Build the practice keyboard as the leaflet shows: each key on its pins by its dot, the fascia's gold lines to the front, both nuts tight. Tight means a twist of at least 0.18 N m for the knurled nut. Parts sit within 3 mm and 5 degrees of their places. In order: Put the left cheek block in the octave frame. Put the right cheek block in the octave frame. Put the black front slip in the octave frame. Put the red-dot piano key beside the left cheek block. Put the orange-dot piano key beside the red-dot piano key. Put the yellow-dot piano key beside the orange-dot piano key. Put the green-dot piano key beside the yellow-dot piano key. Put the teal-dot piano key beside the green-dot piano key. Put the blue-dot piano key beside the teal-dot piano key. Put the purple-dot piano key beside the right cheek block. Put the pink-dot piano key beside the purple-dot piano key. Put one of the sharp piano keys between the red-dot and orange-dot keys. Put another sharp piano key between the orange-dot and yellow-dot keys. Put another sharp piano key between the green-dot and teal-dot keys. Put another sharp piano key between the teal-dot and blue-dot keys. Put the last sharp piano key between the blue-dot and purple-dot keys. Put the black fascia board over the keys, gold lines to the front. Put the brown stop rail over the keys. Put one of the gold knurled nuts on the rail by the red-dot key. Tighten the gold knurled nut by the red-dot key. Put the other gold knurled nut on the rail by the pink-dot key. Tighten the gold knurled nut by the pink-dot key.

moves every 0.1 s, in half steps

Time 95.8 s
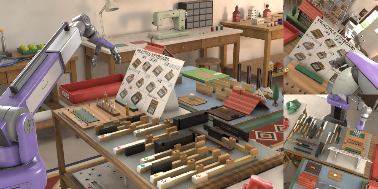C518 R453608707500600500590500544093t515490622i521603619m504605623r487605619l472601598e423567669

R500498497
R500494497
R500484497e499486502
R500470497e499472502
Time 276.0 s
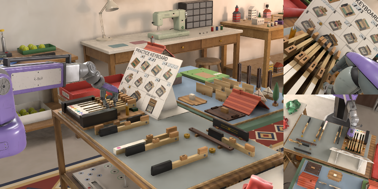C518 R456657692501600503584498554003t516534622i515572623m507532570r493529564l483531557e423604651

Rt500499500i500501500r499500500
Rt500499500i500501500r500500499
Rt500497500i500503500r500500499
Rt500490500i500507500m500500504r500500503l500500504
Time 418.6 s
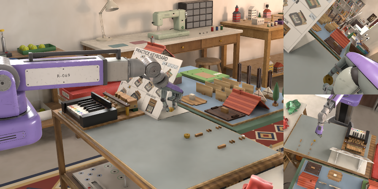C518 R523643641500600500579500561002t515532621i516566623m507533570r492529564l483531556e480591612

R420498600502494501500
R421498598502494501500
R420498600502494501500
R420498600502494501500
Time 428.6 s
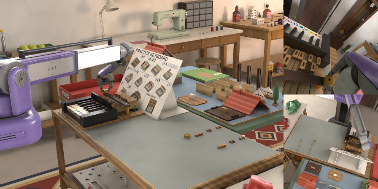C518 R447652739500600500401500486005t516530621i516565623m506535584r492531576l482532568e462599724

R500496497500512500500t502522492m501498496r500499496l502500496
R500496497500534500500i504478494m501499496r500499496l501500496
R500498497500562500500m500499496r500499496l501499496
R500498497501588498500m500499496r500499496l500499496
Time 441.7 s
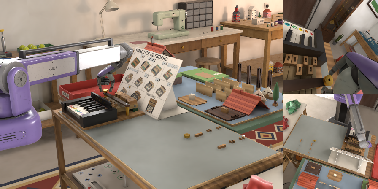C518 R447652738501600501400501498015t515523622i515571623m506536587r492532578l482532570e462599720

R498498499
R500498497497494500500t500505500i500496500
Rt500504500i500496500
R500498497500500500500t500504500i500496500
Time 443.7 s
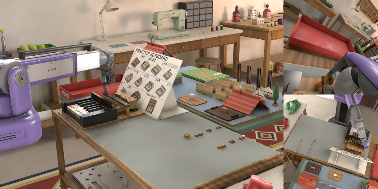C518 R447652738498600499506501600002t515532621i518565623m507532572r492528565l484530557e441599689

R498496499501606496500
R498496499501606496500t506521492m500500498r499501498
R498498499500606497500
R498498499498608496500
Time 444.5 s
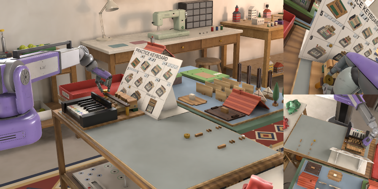C518 R447652738499600501600501494002t516531622i518564623m507532570r492529564l483531556e413599709

R500496500498608499500
R501496498497608500500
R501498498497604500500
R500496500496588499500
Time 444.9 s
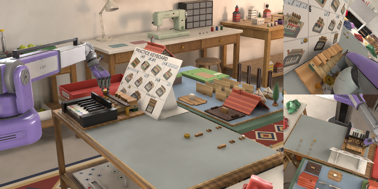C518 R446652738500600501568501426002t516531622i518564623m507532570r492529564l483531556e418599729

R501496498497564500500t506522491i501479494
R501496498497538500500
hold
R500496500499502502500
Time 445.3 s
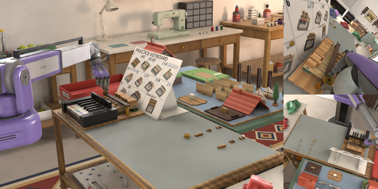C518 R447652738500600500549500413002t517531622i515564622m507532570r492529564l483531556e423600736

hold
Rt503518493i502484496
Rt501507498i501494499r500500499
Rt500499500i500501500r500500501
Rr499500500
R500498497t501499500r500500499
R500498497i499500500r500500499
Rt501498500i500502500
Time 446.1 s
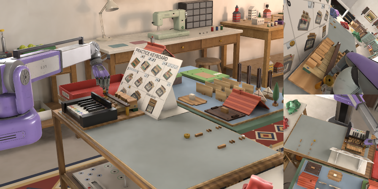C518 R447652738500600500549500413006t517528622i515566623m507532570r492529565l483531557e423600736

Rt500494499i500506500m500500503r500500503l500500502
Rt499494500i500506500m500499507l499500508
Rt498497500i500504500m500502511r499502509l499500506
R500498497500494500500m500502507l500501509
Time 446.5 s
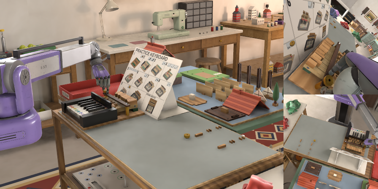C518 R447652738500600500549500413014t517523622i515572623m507532576r492529570l482531562e423600736

R500494497500456500500m500501504r499501506l500501506
R498492499502412501500m499503505r500501503l500501503
R500492497502388501500t499500500m499503505r500501503l500501502
R500494497501382498500m499503506l500501502
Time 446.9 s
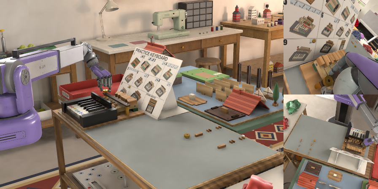C518 R447652739498600499586501450015t516523622i515572623m506535583r491531576l482532567e416599725

R500496497501382498500m500501503l500501504
R498498496503382500500
R500498497503382500500m500500501l500500502
R500498497503382500500
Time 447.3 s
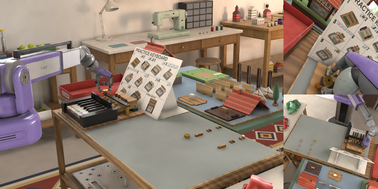C518 R446652739499600498590502544016t515523622i515572623m506536586r491532578l482532570e415598702

R501498496504384501500
R501496496504390501500
R503494497504392501500
R503496497503392503500
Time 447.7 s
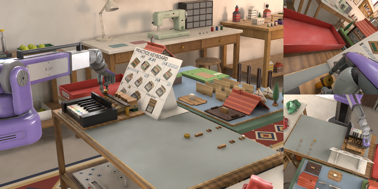C518 R446652738500600498530502595016t515523622i515572623m506536587r491532578l482532570e429598689

R504496498503390503500
R503496500503386503500
R501496498502382504500
R501496498502382504500
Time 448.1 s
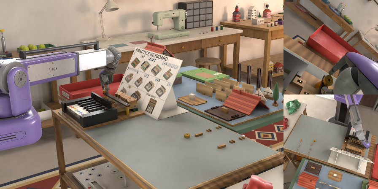C518 R446652738501600499450501586016t515523622i515572623m506536587r491532578l482532570e448598693

R501496498502380504500
R503498500500380503500
R501500498499382502500
R500502500497382503500
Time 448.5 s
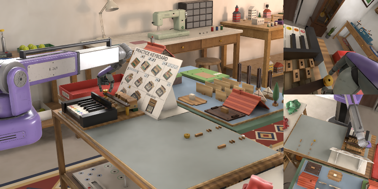C518 R447652738501600501401501517016t515523622i515572623m506536587r491532578l482532570e461599712

R501500498497408503500t500503500i500499500
R501498498497454503500t500505500i500497500
R500498497
Rt500504500i500497500
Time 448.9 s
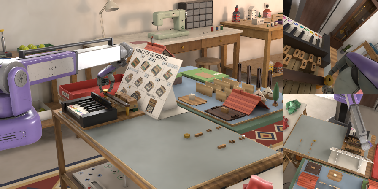C518 R447652738499600500401499486010t515528622i515569623m506536587r491532578l482532570e462600724

R498498499500500500500t500504500i500497500
Rt500504500i500497500
Rt500499500i500496500
Ri500496500
Rt500505499
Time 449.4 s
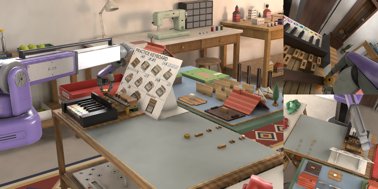C518 R446652739499600500401499486008t515528622i515566623m506536587r491532578l482532570e462600724

Rt501514496i501488498m500499497r500499497l501500498
Rt501518494i502484496m500498496r500499496l502499496
Rt502517494m500498496r500499496
R500496497500512500500t502518494i503482496m500498496r500499496l502499496
R500496497500532500500m500498496r500499496l502499496
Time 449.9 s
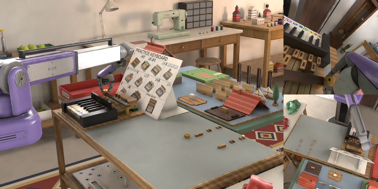C518 R447652739499600500401499489004t515531622i515565623m506534582r491531575l483531566e462600723

R500498497500558500500m501499496r500499496
R500498497501586498500t503520493i503481495m501499496r500499496l501499496
R500498497501602498500t504522492i503479494m500499496r500499496
R501498496500608500500t504524491i503478493m500499496r500499496l500500497
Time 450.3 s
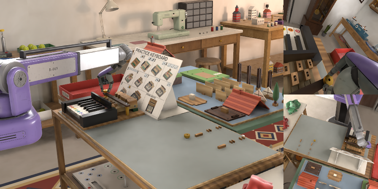C518 R447652739500600499410500544003t514531622i517564623m507533577r492529571l484530561e460600708

R500498497500606500500m500499496r500499496
R498498496501608498500i502477493m500499496r500499496l500501498
R498498496501608498500r500500496
R498498496501608498500t505523491m500500497r500500496l500501499
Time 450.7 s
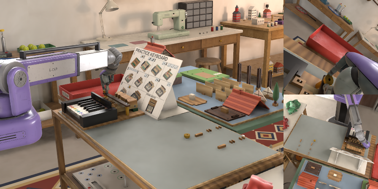C518 R447653738499600499459501591002t514531622i517565623m507532573r492528567l483530558e447599692

R500498497501608496500
R498498499501608496500
R498498499501608496500
R498498499500608497500
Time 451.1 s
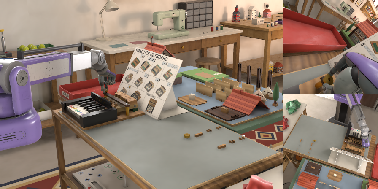C518 R447653738499600499545502589002t516531622i517565623m507532571r492528565l483531557e429599689

R498498499500608497500
R498498499500608497500
R500498500500606497500
R500498500498608496500
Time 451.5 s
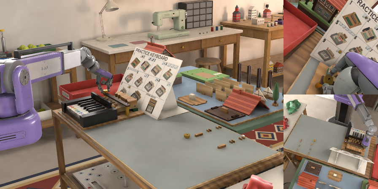C518 R447653738498600500592502540002t516531622i517565623m507532571r492528565l483531557e415599702

R500496500497608497500
R500498500497608497500
R500498500497608497500
R501498498497608500500
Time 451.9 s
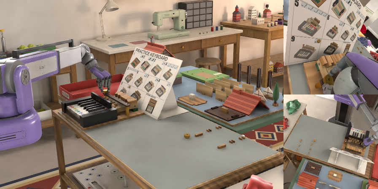C518 R446653738500600501589501454002t516531622i517565623m507532571r492528565l483531557e414600723

R503498500497596500500
R503496500497574500500
R501496498497548500500
R501498498497522500500
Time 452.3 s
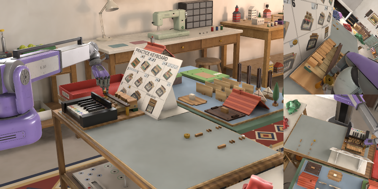C518 R446653739500600500552500414002t515531622i517565623m507532571r492528565l483531557e422600736

hold
hold
Rt504517493i501482495m500501499
Rt501506498i500494499m500500499r500500499
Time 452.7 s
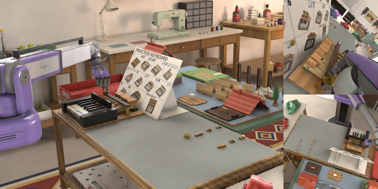C518 R446653739500600499549500413002t515531622i516565623m507532571r492528565l483531557e423600737

Rt500499500i501500500m500500501r500500501
Ri501501500m500500501r499500500
Ri501501500r500500499
Rt500500499i500501500r500500499
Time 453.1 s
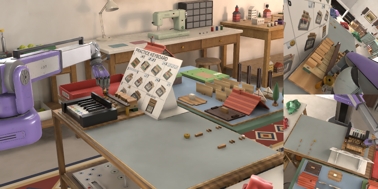C518 R447653739500600499549499413005t515529622i516566623m507532571r492528566l483531557e423600737

Rt500498499i500503500
Rt500493499i499506500m500500504r500500503l500500503
Rm500501507r500501506l500500504
Rt501496500i499503500m500501506l500500509
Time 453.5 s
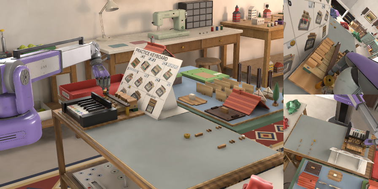C518 R447653739500600499549499413013t514524621i516571623m507532574r492528568l483531559e423600737

R500496497502492501500m499503510r500500505l500500505
R500494497502452501500t500501500r500501504l500500504
R500492497503408500500m500502507r499501503l500501502
R498492496501386498500m500501503r499501503l500501502
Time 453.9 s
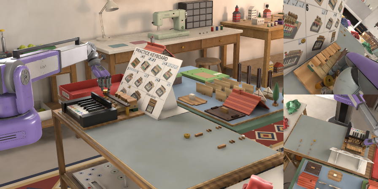C518 R447652739499600500568501427015t515523621i515572623m506535583r492529574l483531565e418599729

R500494497501382498500m500501503l500501502
R500496497501382498500r500501502l500501502
R500498497503382500500r500501502l500501502
R500498497503380500500l500501502
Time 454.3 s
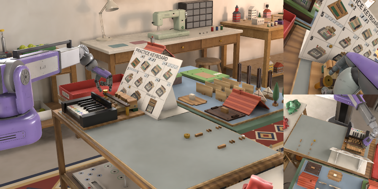C518 R447652739499600499599501515015t515523621i515572623m506536587r491531577l482532567e414598707

R500498497503382500500l500500503
R501496496504386501500l500500503
R501496496504392501500l500500501
R503496497504392501500l500500501
